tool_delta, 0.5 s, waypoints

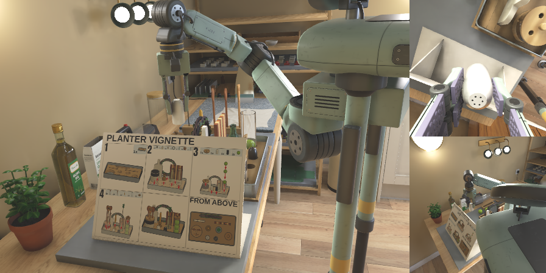R -97 270 937, -1 100 1, 99 1 15, 34. Base. Camera 625, -3 37 93, 100 7 0

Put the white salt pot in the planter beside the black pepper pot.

R596663529499499479487 B500500500
